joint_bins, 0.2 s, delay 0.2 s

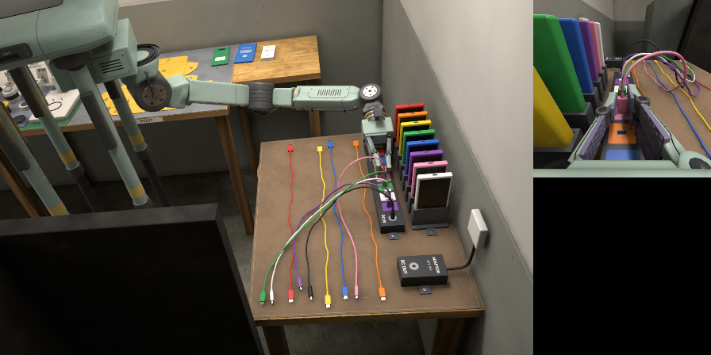R joints -16 62 64 58 54 73 80, 803 -346 829, -25 -93 -26, -97 25 0, 15. Torso joints 621. Base. Camera 403 -1225 1665, 7 75 -66, 97 -21 -15

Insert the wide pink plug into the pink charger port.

130 127 128 125 127 129 130 0 128 128 128 128
